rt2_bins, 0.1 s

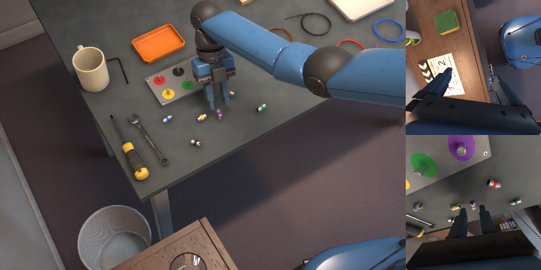R 184 -703 45, 17 42 -89, -93 36 0, 29. L 451 -77 150, 14 -17 -97, -80 56 -22, 94. Camera 624 -273 989, -32 -35 -88, -76 65 2

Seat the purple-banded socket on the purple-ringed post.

0 128 129 126 128 128 128 175 128 128 128 128 128 128 0
